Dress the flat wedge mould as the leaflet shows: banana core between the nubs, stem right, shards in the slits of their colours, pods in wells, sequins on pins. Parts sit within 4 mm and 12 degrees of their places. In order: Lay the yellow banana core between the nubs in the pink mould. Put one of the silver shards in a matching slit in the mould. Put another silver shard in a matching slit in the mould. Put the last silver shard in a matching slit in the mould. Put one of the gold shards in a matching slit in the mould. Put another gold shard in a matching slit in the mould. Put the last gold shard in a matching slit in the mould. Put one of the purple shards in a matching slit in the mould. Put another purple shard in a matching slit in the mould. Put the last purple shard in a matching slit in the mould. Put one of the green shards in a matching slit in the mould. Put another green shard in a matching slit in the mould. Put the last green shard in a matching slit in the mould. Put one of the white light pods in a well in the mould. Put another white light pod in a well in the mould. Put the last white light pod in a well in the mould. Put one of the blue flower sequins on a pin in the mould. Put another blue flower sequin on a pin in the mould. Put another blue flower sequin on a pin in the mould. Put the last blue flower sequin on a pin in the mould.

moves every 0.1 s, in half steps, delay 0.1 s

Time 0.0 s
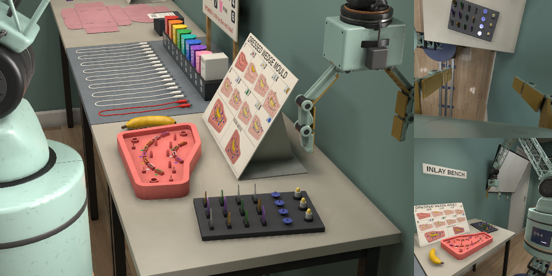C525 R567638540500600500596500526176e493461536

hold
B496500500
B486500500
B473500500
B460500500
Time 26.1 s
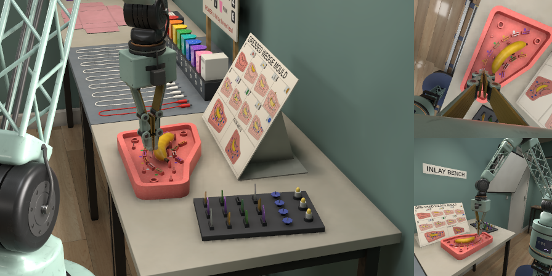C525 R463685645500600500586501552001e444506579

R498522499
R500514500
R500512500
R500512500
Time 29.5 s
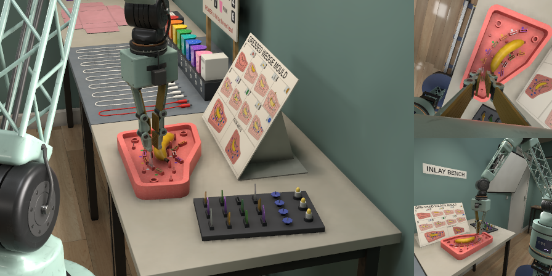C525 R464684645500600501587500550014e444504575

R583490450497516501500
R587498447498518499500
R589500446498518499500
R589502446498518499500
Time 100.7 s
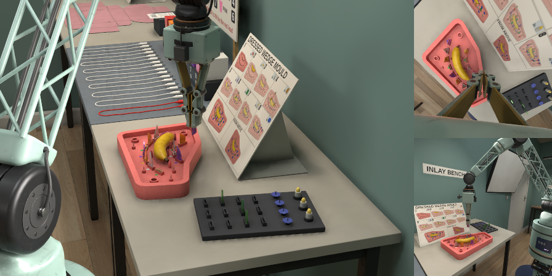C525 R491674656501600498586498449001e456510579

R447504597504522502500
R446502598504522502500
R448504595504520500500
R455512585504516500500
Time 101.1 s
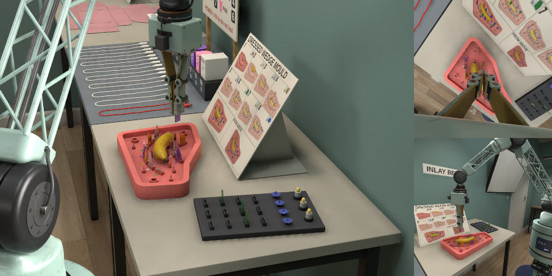C525 R478674680500600498575498434001e450518591

R462520571506512501500
R476526544
R489526517
R498520504504500502500
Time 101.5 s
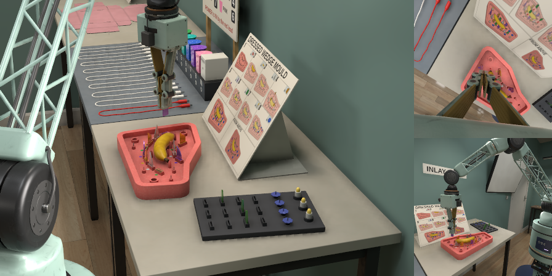C525 R470677694501600498568498427001e446526601

R500512500
hold
hold
hold
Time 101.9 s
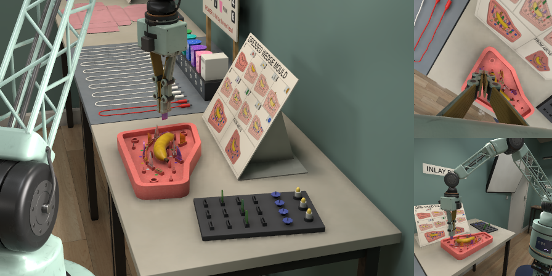C525 R470680695500600500568500427001e446527601

R499516502
R499532502
R500542500
R501540498
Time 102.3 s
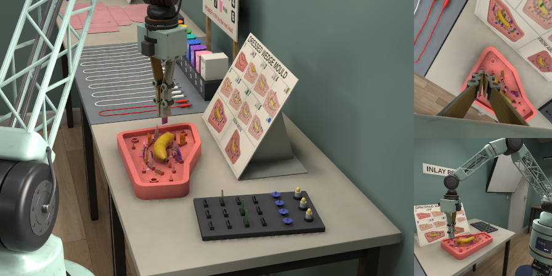C525 R470683695500600500568500427001e447529603

R500532500
R500522500
R500514500
R500514500
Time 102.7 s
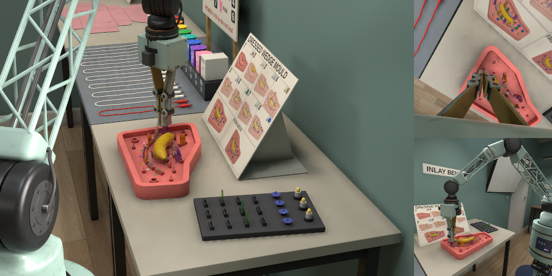C525 R470691695500600500568500427001e447532605

R500512500
R500510500
hold
hold
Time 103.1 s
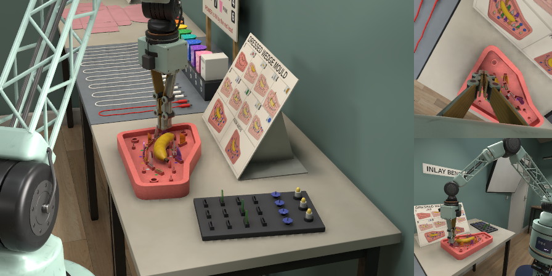C525 R470693695500600500568500427001e448534606

hold
R500502500
R500500500500500500514
R500500500500500500508
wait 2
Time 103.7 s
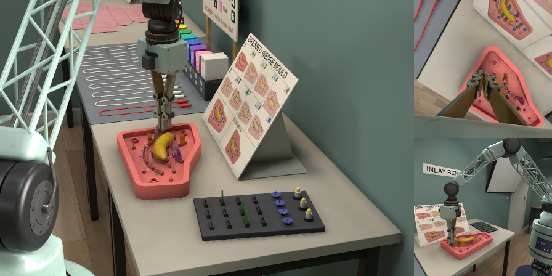C525 R470693695500600500568500427004e448534606

hold
hold
R500480500
R501460498500498500500
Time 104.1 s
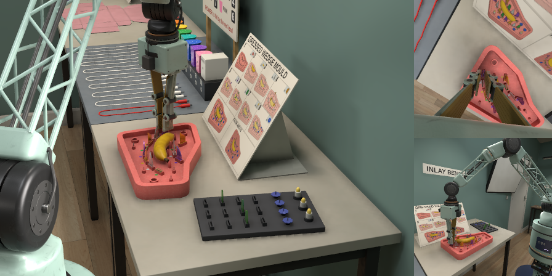C525 R470693695500600500568500427014e448534606

R503440490500494500500
R509438478500488500500
R521450448500480500500
R533472425500474500500
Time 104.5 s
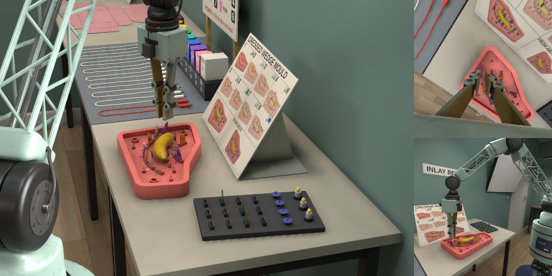C525 R470682693500600500572500430014e447527601

R539490410497472501500
R540496406497472501500
R541500404497472501500
R540500402496472500500
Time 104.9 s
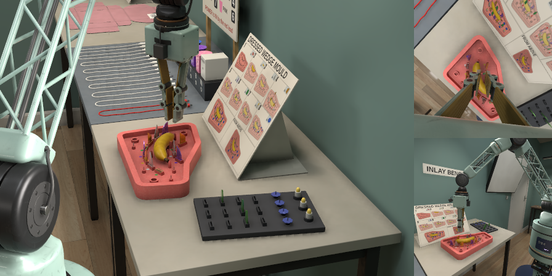C525 R478679675500600502585501447014e451516589

R540500402496470500500
R541498404496470498500
R541498404496472498500
R539500403496472500500
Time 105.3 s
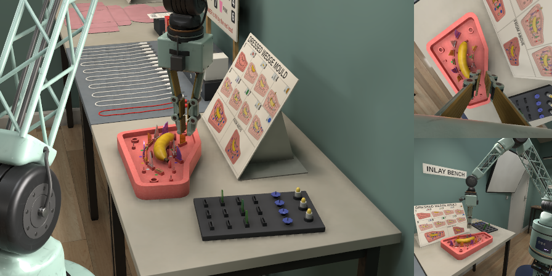C525 R486679656499600502593501464014e456508577

R541500404496472500500
R540500406496470498500
R539500403496470498500
R541500404495472497500
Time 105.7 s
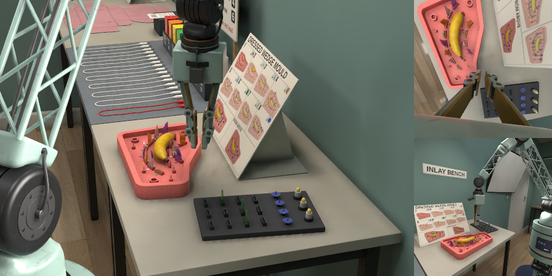C525 R495678633499600502599501488014e461502566

R541502404495472497500
R539506408496474500500
R534522423496484500500
R526534444496494498500
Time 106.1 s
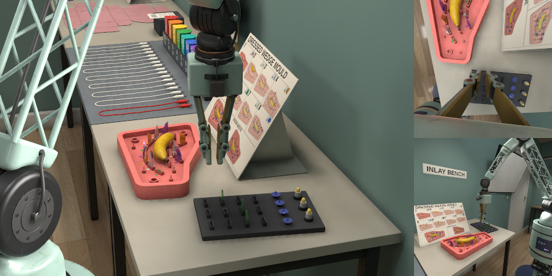C525 R504679612499600502600500509014e466498555

R513540469
R506534487
R501520498
hold
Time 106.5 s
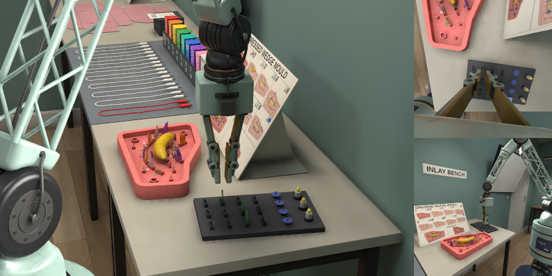C525 R508686604499600501599500512014e472500555

R500498500498500499500
hold
R500502500
R500512500
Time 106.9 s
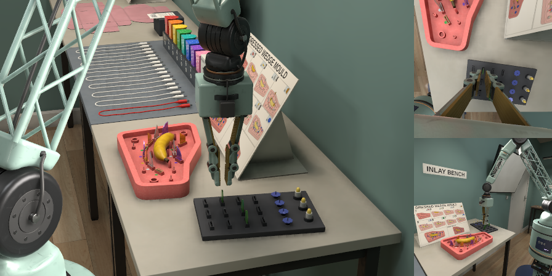C525 R508687604500600500599500512014e472500556

R500522500
R499528502
R500528500
R500526500
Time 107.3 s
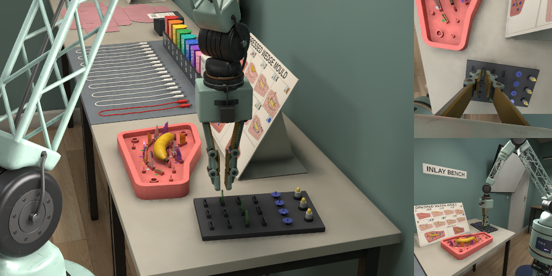C525 R508691604500600500599500512014e474503559

R500520500
R500512500
hold
hold
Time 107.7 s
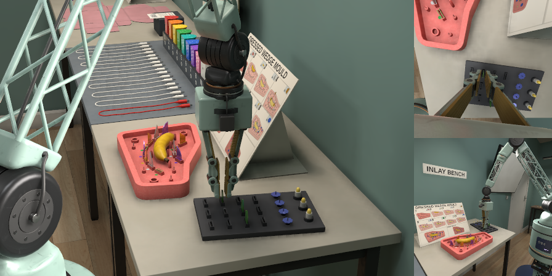C525 R507695604500600500599500512014e476505562

R500500500500500500486
R500500500
hold
hold
